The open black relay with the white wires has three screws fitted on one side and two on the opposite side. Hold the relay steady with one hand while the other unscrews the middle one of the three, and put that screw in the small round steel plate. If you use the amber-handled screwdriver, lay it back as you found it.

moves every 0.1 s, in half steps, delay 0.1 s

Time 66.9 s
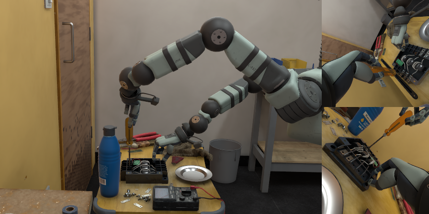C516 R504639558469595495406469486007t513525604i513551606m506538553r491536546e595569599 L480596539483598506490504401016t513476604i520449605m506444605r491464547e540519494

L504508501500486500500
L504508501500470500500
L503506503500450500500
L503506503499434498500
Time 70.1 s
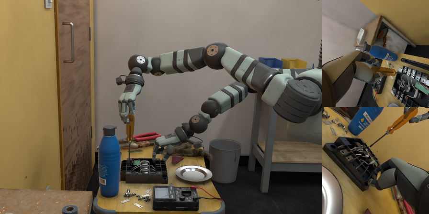C516 R504639558469595495406469486007t513525604i513551606m506538553r491536546e595569599 L478593540514598489545504589016t513476604i520449605m506445605r491464547e551536546

L509500504500610500500
L509500502502614499500
L510500499502616499500
L510500497502618499500
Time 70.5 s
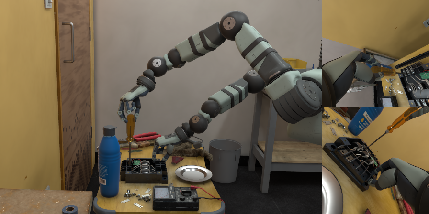C516 R504639558469595495406469486007t513525604i513551606m506538553r491536546e595569599 L479593540502598482595504531016t513476604i520449605m506445605r491464547e560512533

L507500496502618499500
L505500495502618499500
L502500493502618499500
L502498493502618499500
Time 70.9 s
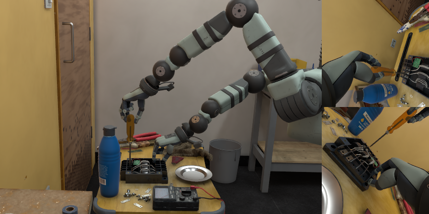C516 R504639558469595495406469486007t513525604i513551606m506538553r491536546e595569599 L480593540488598487586504450016t513476604i520449605m506445605r491464547e559503512

L498498492502612501500
L497500490501606502500
L497504490500588500500
L498506492500568500500
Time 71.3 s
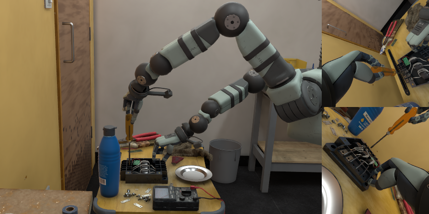C516 R504639558469595495406469486007t513525604i513551606m506538553r491536546e595569599 L480593539482598501524505403016t513476604i520449605m506445605r491464547e548511494

L501506496500542500500
L501506498
L502504499
hold
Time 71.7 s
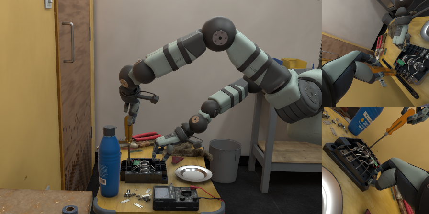C516 R504639558469595495406469486007t513525604i513551606m506538553r491536546e595569599 L479595538483598507490505401016t513476604i520449605m506445605r491464547e541518491

Rt502520493 L502498501500500500500
hold
hold
L504500499500504500500
L503502497500512500500
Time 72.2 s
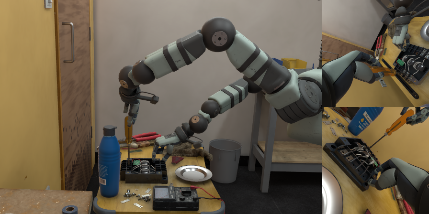C516 R504639558469595495406469486007t513525604i513551606m506538553r491536546e595569599 L479595539483598507490505401016t513476604i520449605m506445605r491464547e541519491

L503504497500512500500
L504506499
L504508501
L502508501
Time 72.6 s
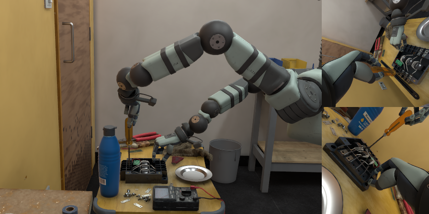C516 R504639558469595495406469486007t513525604i513551606m506538553r491536546e595569599 L480596538484598508484505401016t513476604i520449605m506445605r491464547e539521491

L502506501500490500500
L502506501498476501500
L505506503498456499500
L505506503499438498500
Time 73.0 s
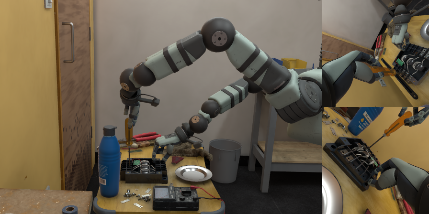C516 R504639558469595495406469486007t513525604i513551606m506538553r491536546e595569599 L479597539482598506495505400016t513476604i520449605m506445605r491464547e540519492

L505506503500422500500
L504506501498414501500
L503506503498408499500
L501506504498404499500
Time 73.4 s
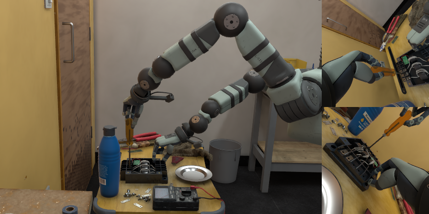C516 R504639558469595495406469486007t513525604i513551606m506538553r491536546e595569599 L480597539482598496548505412016t513476604i520449605m506445605r491464547e549509497

L501506504498404501500
L501506504498404501500t502482494i499502499m499514493
L499506504498406501500
L497506503498406501500
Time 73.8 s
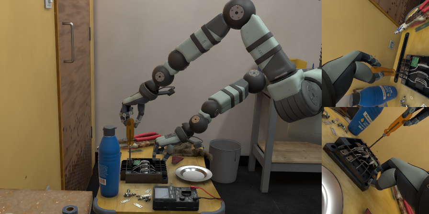C516 R504639558469595495406469486007t513525604i513551606m506538553r491536546e595569599 L480597540489598486592504461016t513476604i520449605m506445604r491464547e557505514

L497504503499404502500
L499504502501404502500
L497504503501404502500
L496504499498406501500
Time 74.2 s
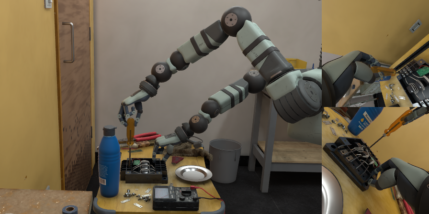C516 R504639558469595495406469486007t513525604i513551606m506538553r491536546e595569599 L479597541500599483596504527016t513476604i520449604m506445604r491464547e559511531

L496504499498406501500
L497504497498404501500
L497504497500406500500
L498504499501412502500
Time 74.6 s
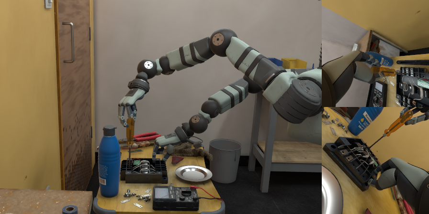C516 R504639558469595495406469486007t513525604i513551606m506538553r491536546e595569599 L478597540512598486559504581016t513476604i520449605m506445604r491464547e553528543

L501504502501428502500
L505504503498448501500
L506500498498468499500
L504494499
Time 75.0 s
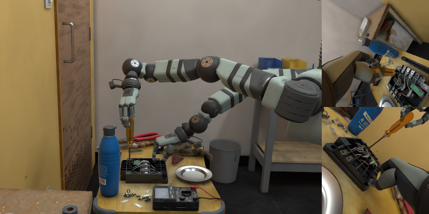C516 R504639558469595495406469486007t513525604i513551606m506538553r491536546e595569599 L477597541516598493517504599016t513476604i520449605m506445604r491464547e545550546

L504488499500496500500
L504482499
L504480501500512500500
L504484501500530500500
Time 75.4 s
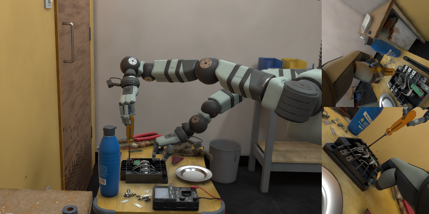C516 R504639558469595495406469486007t513525604i513551606m506538553r491536546e595569599 L477595540517598493514504599016t514476604i520449605m506445604r491464547e544551545

L506490500501552502500
L508494498500572500500t499482494i500503500m499514495
L510496499498586499500
L508496500498596501500
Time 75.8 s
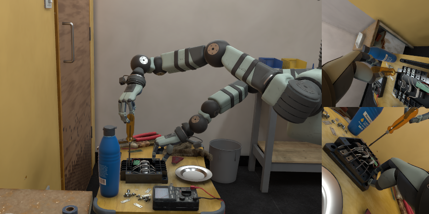C516 R504639558469595495406469486007t513525604i513551606m506538553r491536546e595569599 L478593540513598487553504585016t514476604i520449605m506445604r491464547e550537546

L509498504501602502500
L509500504502610499500
L511500501502614499500
L510500499500616500500
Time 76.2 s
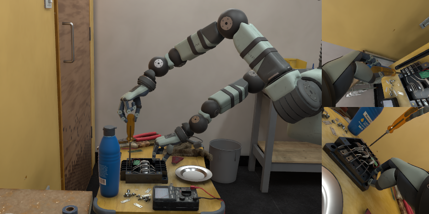C516 R504639558469595495406469486007t513525604i513551606m506538553r491536546e595569599 L479593541501598482596504526016t513476604i520449605m506445605r491464547e557513530

L509500495500618500500
L507500494500618500500
L504500493502618499500
L502500493501618498500
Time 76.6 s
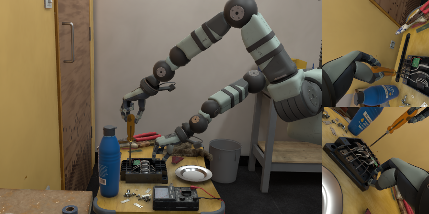C516 R504639558469595495406469486007t513525604i513551606m506538553r491536546e595569599 L480593540487598487584504446016t513476604i520449605m506445605r491464547e557504508

L498500492499618498500
L495500491500610500500
L495502491500600500500
L498504492500580500500
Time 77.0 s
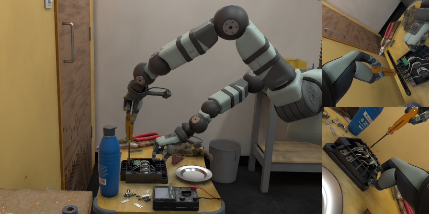C516 R504639558469595495406469486007t513525604i513551606m506538553r491536546e595569599 L480593540482598501518504402016t513476604i520449605m506445605r491464547e548511490

L498504494498558501500
L501506498500530500500
L502506499500510500500
hold
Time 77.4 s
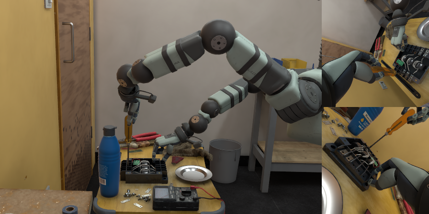C516 R504639558469595495406469486007t513525604i513551606m506538553r491536546e595569599 L479595539483598507483504401016t513476604i520449605m506445605r491464547e540520488

hold
L504498499500502500500
L506500498500510500500
L508504498500516500500
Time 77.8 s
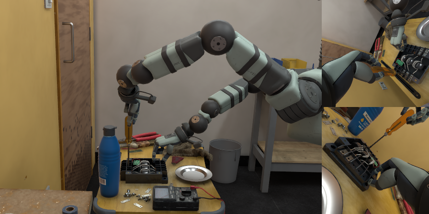C516 R504639558469595495406469486007t513525604i513551606m506538553r491536546e595569599 L479595539483598507482504402016t513476604i520449605m506445605r491464547e540520488

L508506500500512500500
L506506500500506500500t498482494m499514493
L504508499
L502508499500498500500
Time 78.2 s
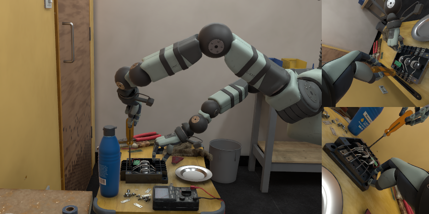C516 R504639558469595495406469486007t513525604i513551606m506538553r491536546e595569599 L480596538484598508474504403016t513476604i520449605m506445605r491464547e539522488

L502506501500486500500
L503504503500470500500
L503502503498450501500
L503502503498432499500
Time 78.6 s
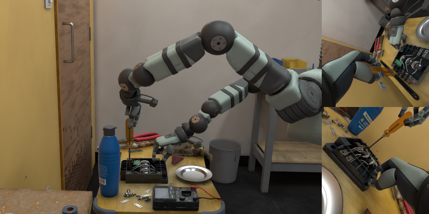C516 R504639558469595495406469486007t513525604i513551606m506538553r491536546e595569599 L480597539483598506488504401016t511476604i520449605m506444605r491464547e540520488

L504504505498418501500
L502504506498410501500t502482494
L502502506498406501500
L499502504500404500500
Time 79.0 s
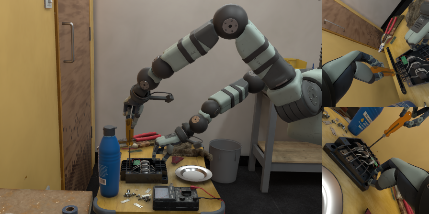C516 R504639558469595495406469486007t513525604i513551606m506538553r491536546e595569599 L480597540483598495545504411016t511476604i520449605m506444604r491464547e548510493

L497502505500404500500
L497502503498404501500
L497502503498404501500
L497502503498404501500
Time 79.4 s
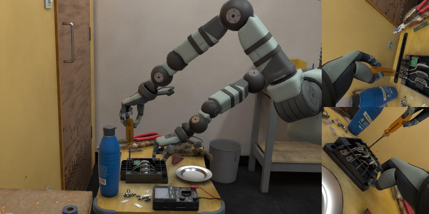C516 R504639558469595495406469486007t513525604i513551606m506538553r491536546e595569599 L480597540490598486591503459016t512476604i520449605m506444604r491464547e555505508

L495502504499404502500
L494502502499404502500
L494502500498402501500
L495502497498402501500
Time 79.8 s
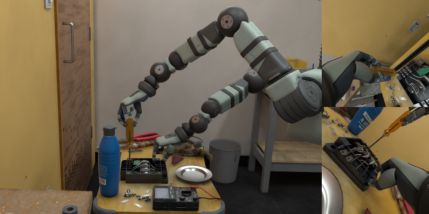C516 R504639558469595495406469486007t513525604i513551606m506538553r491536546e595569599 L478597541501598482597503525016t512476604i520449605m506444604r491464547e556511526

L497500497499404502500
L497500497501404502500
L497502497500408500500
L498502499500416500500
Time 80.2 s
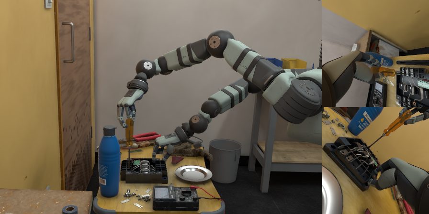C516 R504639558469595495406469486007t513525604i513551606m506538553r491536546e595569599 L477597540512598487559503581016t512476604i520449605m506444604r491464547e551529541

L503502503501434502500
L507500502498454501500
L506494498498472501500t503482494m499514494
L503490497
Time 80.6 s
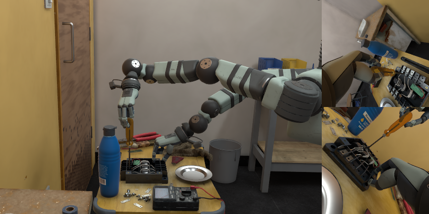C516 R504639558469595495406469486007t513525604i513551606m506538553r491536546e595569599 L477597540517598493520503598016t512476604i520449605m506445604r491464547e545551545

L504484499
L504480499502502499500
L504482501500516500500
L502486501500534500500
